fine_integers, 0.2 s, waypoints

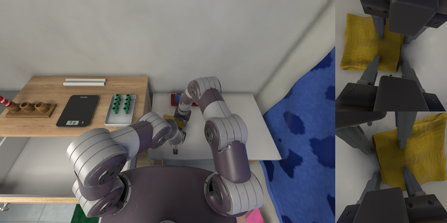R 485 -84 15, -7 8 -99, 28 96 6, 56. L 412 -64 20, 56 -11 -82, -28 -96 -6, 54. Base. Head 0 55. Camera 12 0 823, 57 0 -82, 0 -100 0
48454,-8375,1524,-4253,-30262,-1050,5566,41216,-6394,1969,29398,-4487,9285,5420,0,0,0,9,9610

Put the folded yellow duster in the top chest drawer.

48495,-7962,1045,-4248,-30242,-1204,4621,41372,-5957,1756,29492,-4542,9281,4455,-25,7,1,34,9607
